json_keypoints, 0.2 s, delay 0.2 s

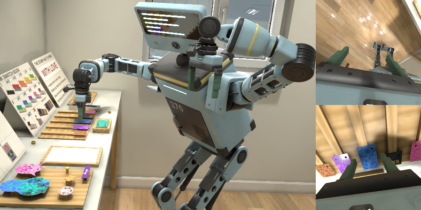R 472 -363 841, 0 0 -100, -52 -86 0, 70. L 327 338 1135, 0 0 -100, 0 -100 0, 110. Base. Camera 1059 1113 1378, -56 -78 -28, -82 56 7
{"right": {"points": [471.2, -362.9, 961.1, 495.0, -324.1, 841.2, 448.4, -401.6, 841.1]}, "left": {"points": [326.7, 338.7, 1254.6, 326.8, 273.5, 1134.8, 326.8, 403.5, 1134.5]}, "base": [0.0, 0.0, 0.000]}

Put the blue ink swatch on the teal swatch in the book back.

{"right": {"points": [472.0, -363.4, 944.2, 489.9, -334.1, 824.2, 454.6, -392.9, 824.2]}, "left": {"points": [326.9, 338.6, 1254.6, 326.9, 273.4, 1134.8, 326.9, 403.4, 1134.5]}}
